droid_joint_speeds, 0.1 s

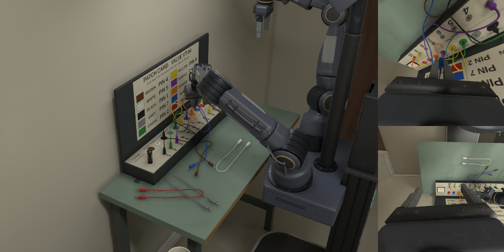R joints -41 8 -40 66 -16 108 -9, 393 -308 463, -1 0 -100, -10 100 0, 100. L joints 2 49 41 86 -55 46 12, 568 -29 187, 33 -33 -88, 71 71 0, 10. Torso joints 516. Base. Camera -248 1397 1110, 43 -73 -53, -86 -51 0

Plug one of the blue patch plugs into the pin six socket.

[0.00, 0.00, 0.00, -0.01, 0.00, 0.00, 0.00, 0.09, -0.60, -0.10, -1.09, 0.55, -1.19, -1.13, 2.04, 1.00, -0.001, 0.000, 0.000, 0.00]
